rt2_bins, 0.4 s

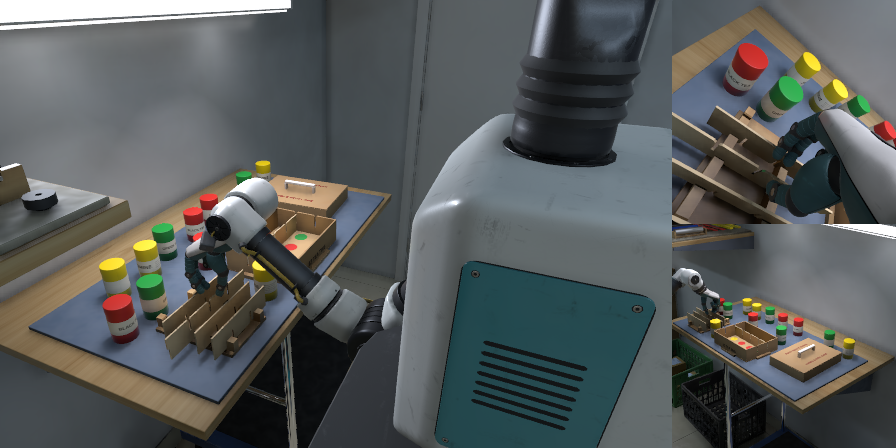R 513 -244 91, -1 0 -100, 100 -1 -1, 22, tips 15 28 125, 24 66 125, 7 65 125, -10 40 66, -22 39 60. Base. Camera 18 315 603, 34 -82 -46, -92 -39 1

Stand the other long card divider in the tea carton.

0 127 128 110 130 127 128 233 128 132 128 128 124 128 128 123 128 128 128 128 128 128 128 128 128 128
